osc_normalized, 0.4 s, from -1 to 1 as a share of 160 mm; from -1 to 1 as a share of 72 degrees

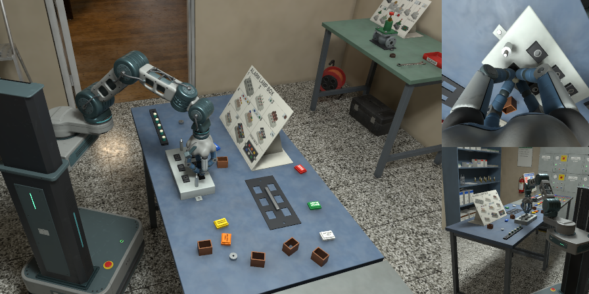R -20 -620 77, 0 0 -100, 85 52 0, 10, tips 0 -13 157, 14 0 157, 0 16 157, -15 0 157. Base. Camera -1126 -929 1045, 78 17 -60, 23 -97 3

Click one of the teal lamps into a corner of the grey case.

[-0.002, 0.000, -0.025, 0.000, 0.000, 0.000, 1.00, 0.006, 0.024, -0.011, -0.035, 0.000, -0.023, 0.000, -0.033, -0.028, 0.038, 0.000, -0.032, 0.000, 0.000, 0.000]
